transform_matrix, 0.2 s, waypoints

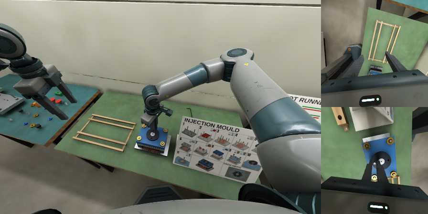R 464 -1 991, 0 0 -100, -77 63 0, 16. L 477 358 1198, 0 0 -100, 100 4 0, 84. Base. Camera 135 -6 1545, 67 -7 -74, -10 -100 0
right matrix: -0.634 -0.774 -0.003 0.464 -0.774 0.634 0.003 -0.001 -0.001 0.004 -1.000 0.991; gripper: 0.016
left matrix: -0.037 0.999 0.001 0.477 0.999 0.037 -0.003 0.358 -0.003 0.001 -1.000 1.198; gripper: 0.084
base: 0.000 0.000 0.000

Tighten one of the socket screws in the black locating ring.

right matrix: -0.167 -0.986 0.005 0.464 -0.986 0.167 0.002 -0.001 -0.003 -0.004 -1.000 0.990; gripper: 0.000
left matrix: -0.037 0.999 0.001 0.477 0.999 0.037 -0.001 0.358 -0.001 0.001 -1.000 1.198
